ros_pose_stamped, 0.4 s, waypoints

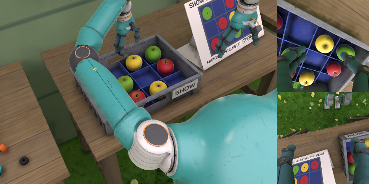R 353 -199 229, 0 0 -100, 0 100 0, 126, tips 0 -75 146, 12 74 147, -12 74 147. L 620 119 143, 4 -8 -100, 54 -84 9, 81, tips 0 51 146, 12 -47 147, -12 -47 147. Base. Camera -290 366 852, 66 -20 -72, -34 -94 -6
right_pose: {position: {x: 0.3528, y: -0.1991, z: 0.2291}, orientation: {x: 0.000, y: -1.000, z: 0.000, w: 0.000}}
right_gripper: {position: 0.1261}
right_thumb: {thumb_x: 0.0000, thumb_y: -0.0749, thumb_z: 0.1456}
right_index: {index_x: 0.0115, index_y: 0.0737, index_z: 0.1467}
right_middle: {middle_x: -0.0115, middle_y: 0.0737, middle_z: 0.1467}
left_pose: {position: {x: 0.6205, y: 0.1191, z: 0.1429}, orientation: {x: 0.959, y: 0.280, z: 0.007, w: 0.044}}
left_gripper: {position: 0.0811}
left_thumb: {thumb_x: 0.0000, thumb_y: 0.0508, thumb_z: 0.1462}
left_index: {index_x: 0.0115, index_y: -0.0474, index_z: 0.1469}
left_middle: {middle_x: -0.0115, middle_y: -0.0474, middle_z: 0.1469}
base: {forward: 0.0000, left: 0.0000, turn_left: 0.000}

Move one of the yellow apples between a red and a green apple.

right_pose: {position: {x: 0.3525, y: -0.1986, z: 0.2293}, orientation: {x: 0.000, y: -1.000, z: 0.000, w: 0.000}}
left_pose: {position: {x: 0.6223, y: 0.1149, z: 0.1399}, orientation: {x: 0.958, y: 0.282, z: 0.011, w: 0.047}}
left_gripper: {position: 0.0837}
left_thumb: {thumb_x: 0.0000, thumb_y: 0.0512, thumb_z: 0.1452}
left_index: {index_x: 0.0115, index_y: -0.0500, index_z: 0.1469}
left_middle: {middle_x: -0.0115, middle_y: -0.0500, middle_z: 0.1469}
